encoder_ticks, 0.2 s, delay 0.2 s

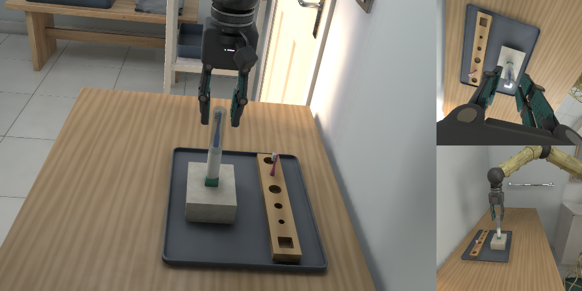R joints 120 14 56 88 -57 -68 -35, 788 48 210, 0 0 -100, -100 -6 0, 38. Torso joints 612. Base. Camera 770 -595 582, 3 82 -57, 99 4 10
3417,2212,2680,3048,1399,1270,1645,38,612,0,0,2048

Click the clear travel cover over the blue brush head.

3480,2250,2700,3109,1426,1232,1662,38,612,0,0,2048
